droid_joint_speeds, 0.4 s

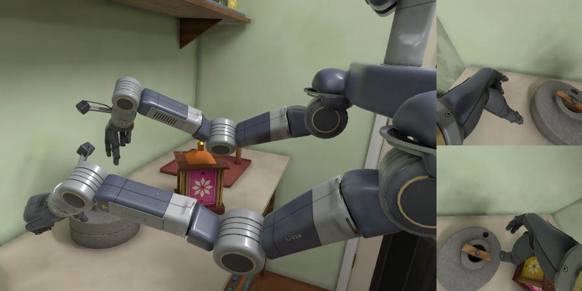R joints 16 72 -45 56 8 -103 72, 669 -273 1021, 3 0 -100, 49 -87 1, 53, tips 15 12 124, 24 81 125, 6 81 125, -10 39 64, -22 39 57. L joints -24 57 26 49 4 -56 19, 719 -40 948, 8 -61 -79, -99 -12 -1, 66, tips 15 10 124, 15 -100 126, 6 -44 74, -10 -40 66, -22 -39 60. Torso joints 582. Base. Camera 347 574 1354, 1 -95 -31, -100 -3 7

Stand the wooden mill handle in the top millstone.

[0.47, 0.00, 0.11, 0.26, 0.03, -0.08, -0.34, 0.46, 0.000, 0.000, 0.000, 0.000, 0.000, 0.000, 0.000, 0.000, 0.000, 0.000, 0.001, 0.002, 0.000, 0.000, 0.005, 0.00, 0.00, 0.00, 0.00, 0.00, 0.00, 0.00, 0.31, 0.000, 0.000, 0.000, 0.000, 0.000, 0.000, 0.000, 0.000, 0.000, 0.000, 0.000, 0.000, 0.000, 0.000, 0.000, 0.000, 0.000, 0.000, 0.000]
